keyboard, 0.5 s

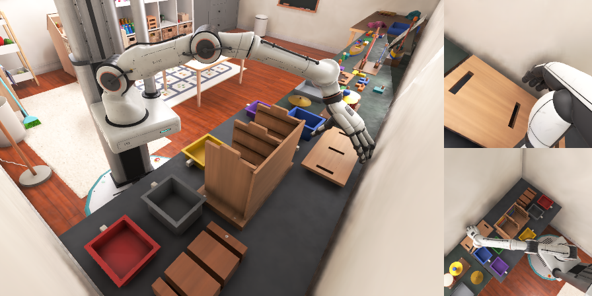R 490 571 698, 0 100 -1, 78 0 -62, 136, tips 21 -33 166, 30 165 166, 6 167 165, -18 166 162, -40 163 134. Base. Camera 632, 4 66 75, 100 -6 0

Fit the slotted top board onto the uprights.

> d2 f22 s1 x1 thumb 0 8 4 index 0 -3 3 middle 0 -3 3
